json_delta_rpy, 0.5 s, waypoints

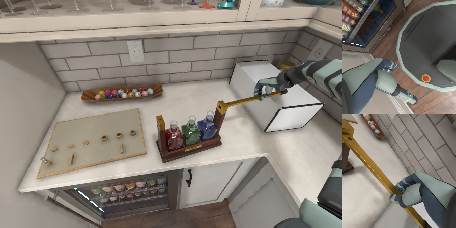R 548 -546 1130, 0 5 -100, 99 11 0, 13, tips 12 26 104, 17 51 106, 3 51 105, -10 50 102. L 27 188 481, -61 0 -79, -79 0 61, 81, tips 13 10 103, 18 -89 104, 3 -89 105, -11 -90 102. Base. Head -15 45. Camera 132 -25 1563, 68 -18 -71, -26 -96 0

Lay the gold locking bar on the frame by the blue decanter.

{"right": {"position": {"x": -6.9, "y": 92.5, "z": 2.8}, "rotation": {"roll": -0.2, "pitch": -0.5, "yaw": 0.4}, "grip": 0.01, "thumb": {"thumb_x": 0.5, "thumb_y": 23.1, "thumb_z": -9.7}, "index": {"index_x": -0.3, "index_y": -14.2, "index_z": -5.3}, "middle": {"middle_x": -0.4, "middle_y": -4.0, "middle_z": -1.9}, "ring": {"ring_x": 0.3, "ring_y": -3.4, "ring_z": -1.7}}, "left": {"position": {"x": -0.2, "y": 0.1, "z": 0.0}, "rotation": {"roll": -0.1, "pitch": 0.0, "yaw": 0.0}}, "base": {"forward": 0.1, "left": 0.1, "turn_left": 0.0}}
